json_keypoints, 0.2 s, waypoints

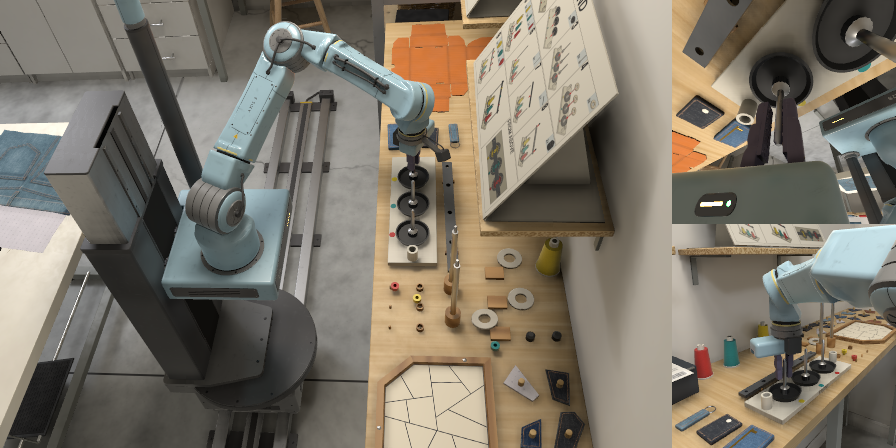R 525 124 74, 0 0 -100, -46 -89 0, 13. Base. Camera 535 -960 1169, -13 63 -77, 99 8 -10
{"arm": {"points": [524.2, 123.5, 193.8, 532.1, 138.5, 73.9, 516.9, 109.1, 73.7]}, "base": [0.0, 0.0, 0.000]}

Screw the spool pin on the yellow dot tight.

{"arm": {"points": [524.3, 122.8, 193.1, 533.8, 142.4, 73.2, 514.8, 105.3, 72.9]}, "base": [0.0, 0.2, 0.000]}
